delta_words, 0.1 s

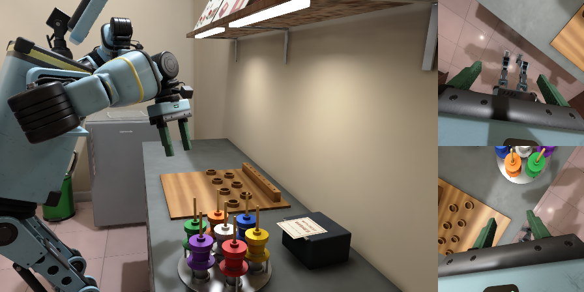R -101 226 823, 22 97 -14, -54 0 -84, 60. L -391 92 1392, 0 100 0, 57 0 -82, 110. Base. Camera 456, 0 26 97, 100 -1 0

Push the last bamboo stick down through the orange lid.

done
